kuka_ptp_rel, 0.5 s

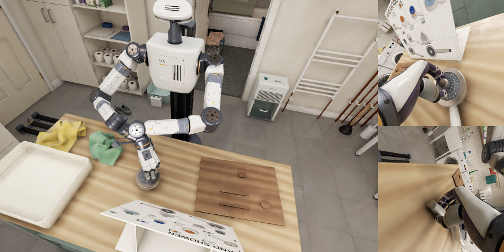R joints 43 32 -51 102 82 -65 -72, 500 -22 17, 34 25 -91, -40 91 10, 22, tips 16 27 124, 21 63 125, 4 65 125, -13 61 122, -27 61 109. L joints 74 12 -80 79 37 -104 104, 632 53 59, 0 0 -100, -71 -70 0, 22, tips 15 -26 124, 24 -65 125, 6 -61 125, -10 -40 65, -21 -39 59. Torso joints 630. Base. Camera 1016 312 845, -67 -15 -73, -25 97 4

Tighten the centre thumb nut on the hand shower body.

R: PTP_REL {A1 -0.18, A2 0.03, A3 -0.02, A4 -0.11, A5 0.00, A6 0.14, A7 -0.25}
R: GRIP(6.3)
L: PTP_REL {A1 0.40, A2 14.59, A3 -1.62, A4 11.73, A5 7.62, A6 32.39, A7 -43.16}
L: GRIP(4.6)
L: SET_thumb({thumb_x 0.6, thumb_y -11.7, thumb_z -5.3})
L: SET_index({index_x -0.5, index_y 8.2, index_z -4.2})
L: SET_middle({middle_x 0.1, middle_y 5.7, middle_z -3.5})
L: SET_ring({ring_x 0.1, ring_y 0.1, ring_z -3.7})
L: SET_little({little_x 1.0, little_y 0.5, little_z -2.7})
SET_torso({t1 1.7})
